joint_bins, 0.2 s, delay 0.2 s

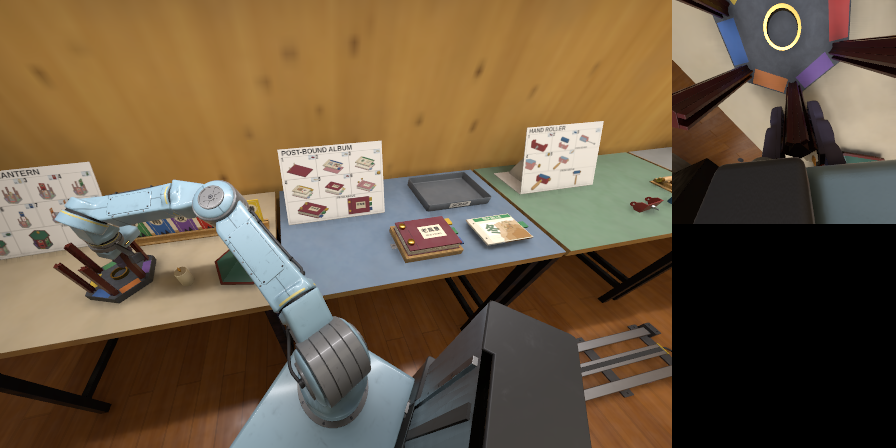R joints -158 -70 -108 66 -92 85 -9, 740 85 119, 19 8 -98, 40 -92 0, 24. Torso joints 527. Camera -18 115 679, 37 -62 -69, -86 -52 0

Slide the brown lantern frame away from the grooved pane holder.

133 133 130 148 126 124 156 42 128
